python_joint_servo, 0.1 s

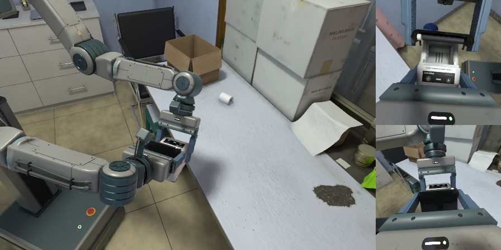R joints 37 -4 53 60 -87 92, 699 -4 256, 1 90 -44, 100 -1 0, 94. L joints 38 -7 55 29 -90 -85, 700 42 198, 0 -57 -82, -100 0 0, 88. Torso joints 931. Camera 933 -411 762, -28 69 -66, 93 38 0
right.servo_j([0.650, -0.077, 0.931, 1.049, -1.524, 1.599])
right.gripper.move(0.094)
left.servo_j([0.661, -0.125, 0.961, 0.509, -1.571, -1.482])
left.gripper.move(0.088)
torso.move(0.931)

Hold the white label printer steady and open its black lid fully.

right.servo_j([0.658, -0.021, 0.863, 1.261, -1.541, 1.520])
right.gripper.move(0.083)
left.servo_j([0.660, -0.122, 0.964, 0.513, -1.573, -1.484])
left.gripper.move(0.078)
